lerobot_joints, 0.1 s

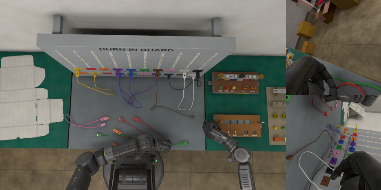R joints -30 65 19 102 123 -43 -136, 408 -424 163, 81 0 -59, 0 100 0, 16, tips 15 25 124, 15 69 125, 6 43 74, -10 40 66, -21 39 59. L joints 32 0 -69 87 52 -62 -65, 282 -195 26, 28 -20 -94, 57 82 0, 0, tips 17 -40 107, 19 -53 108, 7 -45 64, -10 -43 57, -22 -41 51. Torso joints 382. Base. Camera 402 -62 1275, 13 -1 -99, 1 -100 1
{"right_j1.pos": -30.2, "right_j2.pos": 65.4, "right_j3.pos": 19.2, "right_j4.pos": 101.9, "right_j5.pos": 123.0, "right_j6.pos": -42.5, "right_j7.pos": -136.0, "right_grip.pos": 17, "right_thumb_x.pos": 15.2, "right_thumb_y.pos": 25.1, "right_thumb_z.pos": 124.3, "right_index_x.pos": 15.1, "right_index_y.pos": 69.1, "right_index_z.pos": 125.3, "right_middle_x.pos": 6.2, "right_middle_y.pos": 43.5, "right_middle_z.pos": 74.2, "right_ring_x.pos": -10.0, "right_ring_y.pos": 40.0, "right_ring_z.pos": 65.7, "right_little_x.pos": -21.2, "right_little_y.pos": 39.5, "right_little_z.pos": 59.1, "left_j1.pos": 31.8, "left_j2.pos": 0.1, "left_j3.pos": -69.2, "left_j4.pos": 87.0, "left_j5.pos": 51.9, "left_j6.pos": -62.3, "left_j7.pos": -65.3, "left_grip.pos": 0, "left_thumb_x.pos": 17.4, "left_thumb_y.pos": -40.4, "left_thumb_z.pos": 106.6, "left_index_x.pos": 19.0, "left_index_y.pos": -52.8, "left_index_z.pos": 107.5, "left_middle_x.pos": 6.6, "left_middle_y.pos": -44.9, "left_middle_z.pos": 63.8, "left_ring_x.pos": -9.8, "left_ring_y.pos": -43.2, "left_ring_z.pos": 56.8, "left_little_x.pos": -21.9, "left_little_y.pos": -41.2, "left_little_z.pos": 51.5, "t1.pos": 382.0, "forward.pos": 0.0, "left.pos": 0.0, "turn_left.pos": 0.0}

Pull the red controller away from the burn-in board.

{"right_j1.pos": -30.2, "right_j2.pos": 65.4, "right_j3.pos": 19.2, "right_j4.pos": 101.9, "right_j5.pos": 123.0, "right_j6.pos": -42.5, "right_j7.pos": -136.0, "right_grip.pos": 17, "right_thumb_x.pos": 15.1, "right_thumb_y.pos": 24.7, "right_thumb_z.pos": 124.3, "right_index_x.pos": 14.6, "right_index_y.pos": 69.4, "right_index_z.pos": 125.0, "right_middle_x.pos": 6.0, "right_middle_y.pos": 43.4, "right_middle_z.pos": 73.8, "right_ring_x.pos": -10.1, "right_ring_y.pos": 40.0, "right_ring_z.pos": 65.6, "right_little_x.pos": -21.5, "right_little_y.pos": 39.5, "right_little_z.pos": 58.4, "left_j1.pos": 31.8, "left_j2.pos": 0.1, "left_j3.pos": -69.2, "left_j4.pos": 87.1, "left_j5.pos": 51.9, "left_j6.pos": -62.3, "left_j7.pos": -65.3, "left_grip.pos": 13, "left_thumb_x.pos": 17.4, "left_thumb_y.pos": -26.4, "left_thumb_z.pos": 105.7, "left_index_x.pos": 17.0, "left_index_y.pos": -68.8, "left_index_z.pos": 107.6, "left_middle_x.pos": 6.6, "left_middle_y.pos": -43.9, "left_middle_z.pos": 69.8, "left_ring_x.pos": -9.8, "left_ring_y.pos": -40.2, "left_ring_z.pos": 64.8, "left_little_x.pos": -21.9, "left_little_y.pos": -39.2, "left_little_z.pos": 56.4, "t1.pos": 382.1, "forward.pos": 0.1, "left.pos": 0.0, "turn_left.pos": 0.0}
